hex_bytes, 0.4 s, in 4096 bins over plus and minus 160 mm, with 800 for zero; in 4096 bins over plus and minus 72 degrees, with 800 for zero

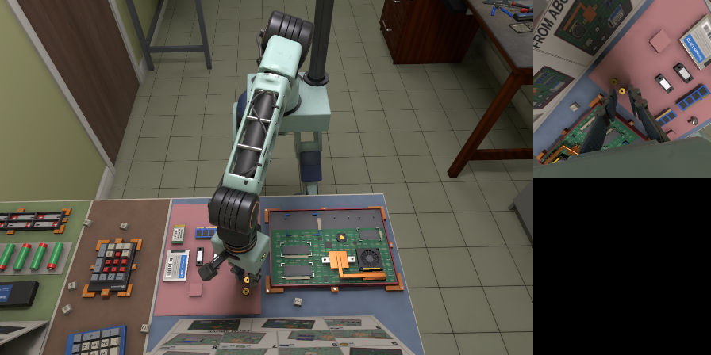R -57 761 295, 1 100 0, -87 1 49, 25. Base. Camera 1648, -1 80 60, 100 2 0

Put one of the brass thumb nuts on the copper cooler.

806804865800800800D19800800800
